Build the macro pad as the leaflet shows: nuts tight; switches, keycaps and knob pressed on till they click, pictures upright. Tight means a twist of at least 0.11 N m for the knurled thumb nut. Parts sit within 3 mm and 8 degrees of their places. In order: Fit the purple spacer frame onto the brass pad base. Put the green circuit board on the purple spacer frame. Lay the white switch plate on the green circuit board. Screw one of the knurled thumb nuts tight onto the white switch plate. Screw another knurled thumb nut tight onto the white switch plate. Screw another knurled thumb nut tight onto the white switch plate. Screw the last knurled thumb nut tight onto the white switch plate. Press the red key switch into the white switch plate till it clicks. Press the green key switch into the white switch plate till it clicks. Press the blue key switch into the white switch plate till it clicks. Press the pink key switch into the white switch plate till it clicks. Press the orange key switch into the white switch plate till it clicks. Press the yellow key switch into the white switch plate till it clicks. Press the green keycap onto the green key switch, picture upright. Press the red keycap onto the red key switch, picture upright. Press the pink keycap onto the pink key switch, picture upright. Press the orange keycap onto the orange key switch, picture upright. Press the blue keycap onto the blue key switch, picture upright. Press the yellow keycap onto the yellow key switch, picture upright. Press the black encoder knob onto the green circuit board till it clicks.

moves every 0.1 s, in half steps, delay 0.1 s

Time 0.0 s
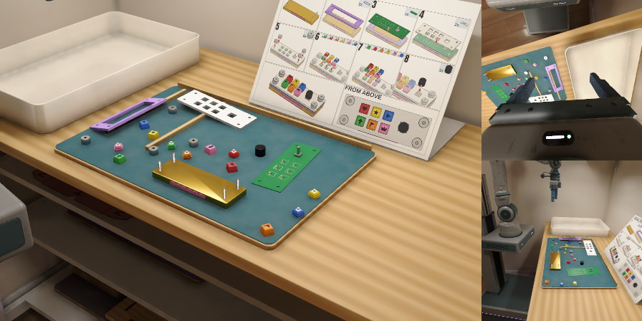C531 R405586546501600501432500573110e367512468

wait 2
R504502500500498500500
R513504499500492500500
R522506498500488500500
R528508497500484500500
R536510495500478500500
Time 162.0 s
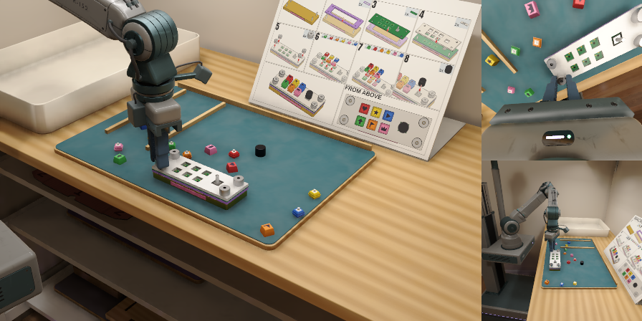C531 R462650501500600500549500413017e387572544

R501500497500404500507
R501498497500380500500
R499498498498378501500
R501500502498378501500e498446437
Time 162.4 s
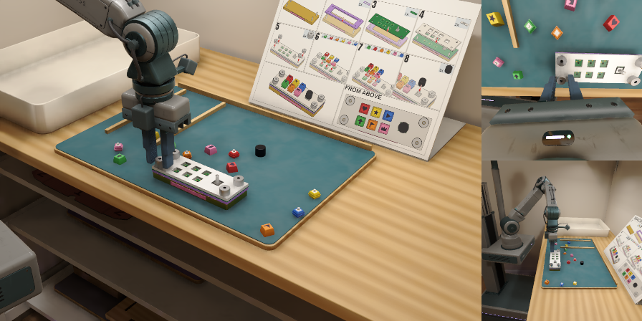C531 R462650501500600500591500458024e386563536

R500500500500378500500
R500500500501378502500
R500500500501378502500e507456429
R503500501500378500500
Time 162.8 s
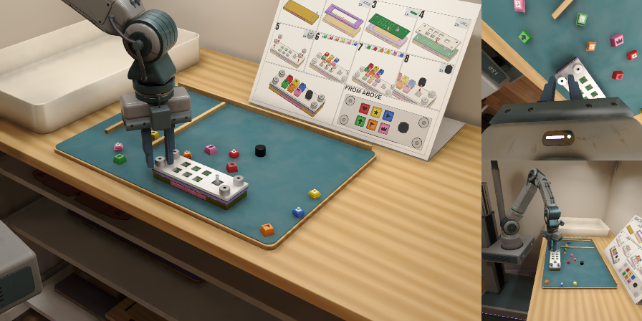C531 R462650501500600500591500542024e386552522

R500500500500378500500
R500500500501378502500
R500500500501378502500e510480446
R501500502500378500500
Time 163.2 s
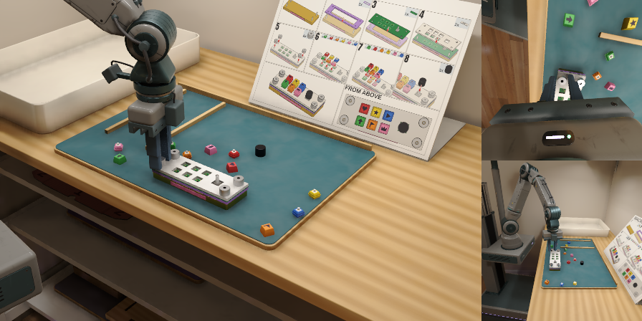C531 R463650501500600500528500596024e388545507

R498500501500378500500
R500500500500378500500
R500500500501378502500
R498500501501378502500e507494477
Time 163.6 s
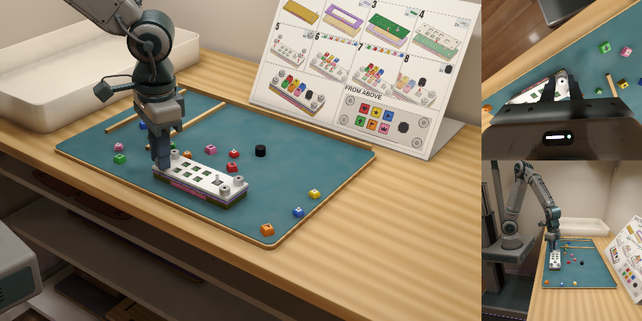C531 R463650501500600500445500584024e390542498

R498500501500378500500
R498500501500378500500
R500500500500378500500
R502500499500378500500
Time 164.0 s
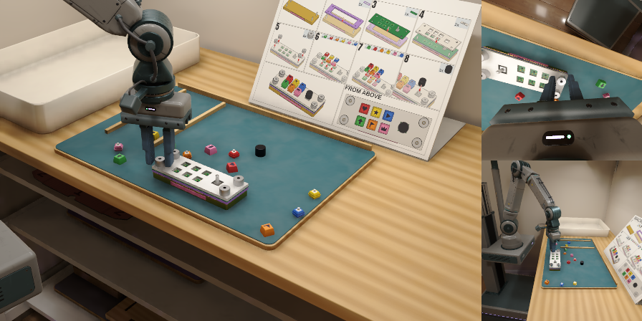C531 R463650501500600500401500513024e391541493

R500500500501378502500
R500500500501378502500
R500500500500378500500e502500492
R499500498502378499500
